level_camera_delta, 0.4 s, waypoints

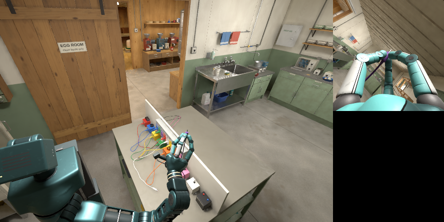R 97 468 494, 35 -59 72, 66 -40 -64, 8, tips 0 -14 152, 7 4 150, -13 7 152. Base. Camera 1943, 2 56 83, 100 -3 0

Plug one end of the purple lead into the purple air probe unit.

R501500501500500500492t500503499i500500500m504495497 B500500500
